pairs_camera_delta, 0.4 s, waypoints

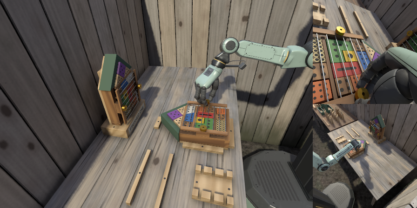R 248 -19 872, 12 80 59, -88 36 -31, 18, tips 19 37 148, 31 73 149, 9 75 149, -14 50 72. Base. Camera 637, -10 -80 -59

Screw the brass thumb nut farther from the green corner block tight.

position x=-1 y=+0 z=-1 rotation rx=+3.4 ry=+22.3 rz=+16.9 grip=-15 thumb thumb_x=+4 thumb_y=+17 thumb_z=-5 index index_x=-1 index_y=-6 index_z=-2 middle middle_x=-1 middle_y=-9 middle_z=-3 ring ring_x=+0 ring_y=+1 ring_z=-4 | base forward=+0 left=+0 turn_left=+0.0
